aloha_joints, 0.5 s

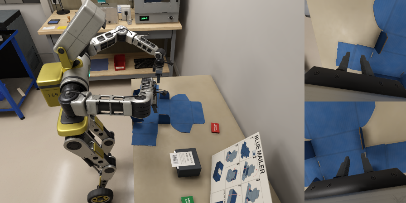R joints 92 20 -108 98 76 -73 94, 457 -50 93, 22 -4 -98, -21 -98 0, 34. L joints 100 33 -119 74 106 -71 22, 533 224 108, -3 0 -100, -23 -97 0, 32. Torso joints 442. Base. Camera 276 -885 945, 14 72 -68, 98 -19 0
[1.740, 0.572, -2.074, 1.287, 1.850, -1.247, 0.391, 0.29, 1.610, 0.349, -1.881, 1.718, 1.331, -1.278, 1.648, 0.31, 0.442, 0.000, 0.000, 0.000]

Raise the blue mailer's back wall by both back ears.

[1.716, 0.311, -2.007, 1.116, 1.903, -1.330, 0.478, 0.29, 1.580, 0.400, -1.815, 1.359, 1.625, -1.338, 1.199, 0.31, 0.444, 0.000, 0.000, 0.000]
